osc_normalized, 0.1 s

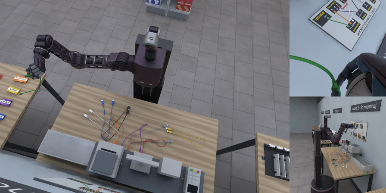R 362 -547 1468, 85 -51 -13, 52 86 0, 2, tips 13 28 91, 16 47 92, 6 38 53, -8 36 47, -18 35 42. Base. Camera 682 57 2210, -43 -4 -90, -22 97 6

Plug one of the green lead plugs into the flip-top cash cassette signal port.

[-0.110, 0.060, -0.116, 0.000, 0.000, 0.000, 1.00, 0.000, 0.000, 0.000, 0.000, 0.000, 0.000, 0.000, 0.000, 0.000, 0.000, 0.000, 0.000, 0.000, 0.000, 0.000, 0.000, 0.000, 0.000]
